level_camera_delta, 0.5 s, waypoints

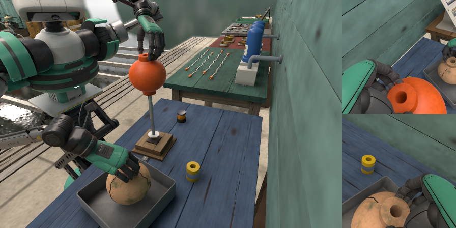R -155 447 415, 8 95 30, 97 0 -25, 44, tips 15 18 124, 21 77 126, 5 77 126, -12 69 122, -28 72 109. L -97 185 704, -18 97 -19, -67 2 74, 44, tips 16 -18 124, 22 -78 125, 4 -76 126, -12 -69 122, -28 -71 109. Base. Camera 1335, -2 53 85, 100 3 0

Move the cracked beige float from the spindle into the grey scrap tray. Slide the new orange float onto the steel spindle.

R500518500500500500488t500500500i500501500m500501500r500500500l500501500 L500573501500500500485t503464489i499523494m501515496r500500500l500500500 B500500500
